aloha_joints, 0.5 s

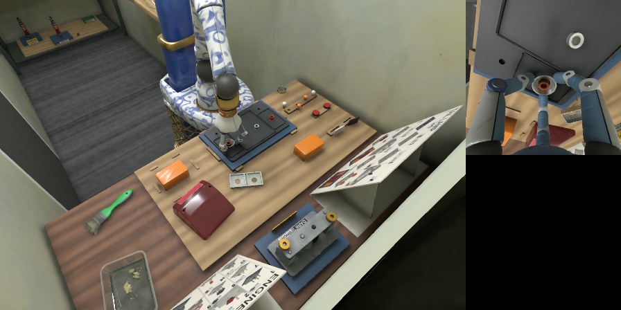R joints 45 2 21 130 -3 47 -22, 343 -132 815, -1 -2 -100, 100 -1 -1, 37, tips 0 -25 147, 24 14 146, -24 13 146. Torso joints 364. Base. Camera 878 -520 1574, -49 37 -79, 63 78 -2
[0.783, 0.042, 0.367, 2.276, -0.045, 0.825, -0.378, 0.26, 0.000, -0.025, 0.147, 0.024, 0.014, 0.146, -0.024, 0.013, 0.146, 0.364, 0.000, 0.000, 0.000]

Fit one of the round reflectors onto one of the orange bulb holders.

[0.783, 0.042, 0.368, 2.276, -0.045, 0.825, -0.378, 0.32, 0.000, -0.029, 0.147, 0.028, 0.016, 0.146, -0.027, 0.015, 0.147, 0.364, 0.000, 0.000, 0.000]
